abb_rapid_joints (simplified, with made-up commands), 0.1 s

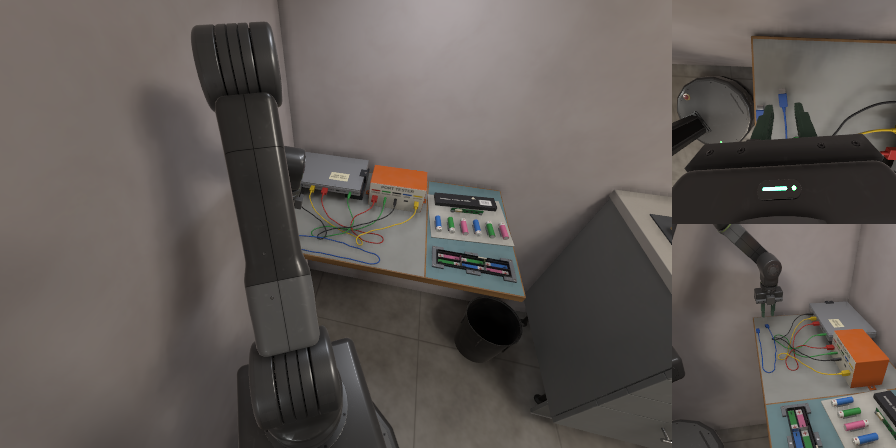R joints 1 47 86 16 44 -81, 572 -33 871, 8 19 -98, 93 -37 0, 30. Torso joints 473. Camera -90 -21 1516, 67 -18 -72, -26 -97 0
MoveAbsJ [1.5,46.5,86.3,16.2,44.0,-81.1], v10, fine, tool0;
g_MoveTo 29.5;
Set_torso [473.1];

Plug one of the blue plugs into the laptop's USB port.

MoveAbsJ [1.4,47.4,86.7,16.6,42.8,-81.6], v80, fine, tool0;
